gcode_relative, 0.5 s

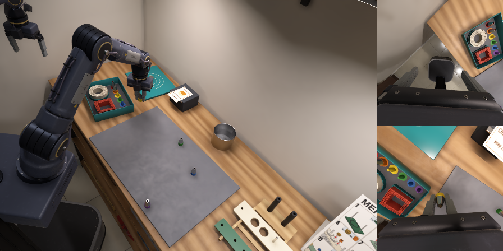R 497 -401 966, 0 1 -100, -13 -99 -1, 23. L 472 57 1154, 0 0 -100, 0 -100 0, 110. Base. Camera -399 -638 1791, 68 -1 -73, 11 -99 12

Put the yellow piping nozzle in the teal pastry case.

T1 G91 G1 X62.8 Y95.8 Z-1.9 A-0.1 B0.3 C1.8 S19.5
T2 G91 G1 X0.0 Y0.3 Z0.0
